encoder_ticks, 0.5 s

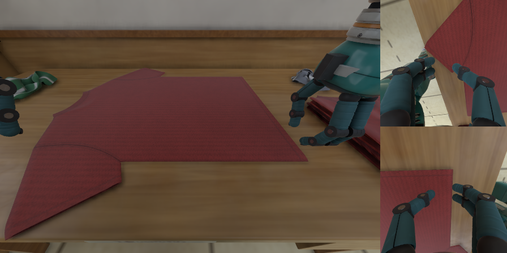R joints 64 67 -64 119 -101 84 64, 377 -226 876, 0 0 -100, -100 -3 0, 33, tips 0 -26 145, 12 25 146, -12 25 147. L joints 82 84 -79 140 -90 76 58, 289 244 941, -1 -1 -100, 96 -27 -1, 34, tips 0 26 146, 12 -25 147, -12 -25 147. Torso joints 486. Base. Head 0 42. Camera 192 0 1050, 74 0 -67, 0 -100 0
2771,2807,1325,3405,899,3008,2776,33,0,-26,145,12,25,146,-12,25,147,2985,3007,1145,3644,1019,2912,2713,34,0,26,146,12,-25,147,-12,-25,147,486,0,0,2048,2048,2526

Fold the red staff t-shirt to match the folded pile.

2763,2803,1321,3401,888,3001,2775,34,0,-26,145,12,25,146,-12,25,146,2906,3019,1081,3656,892,2848,2840,34,0,27,145,12,-25,147,-12,-25,147,486,0,0,2048,2047,2526
